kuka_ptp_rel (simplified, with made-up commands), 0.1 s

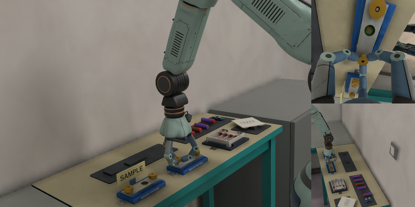R joints 16 33 115 6 24 -163, 404 -127 30, 0 0 -100, -78 62 0, 19, tips 0 -18 131, 15 9 132, -14 8 132. Torso joints 276. Base. Camera 53 842 485, 38 -89 -25, -93 -37 -8

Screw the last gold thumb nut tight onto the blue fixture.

PTP_REL {A1 0.00, A2 0.24, A3 -0.03, A4 0.06, A5 -0.21, A6 -0.06}
GRIP(3.9)
SET_middle({middle_x -0.6, middle_y -1.4, middle_z -0.4})
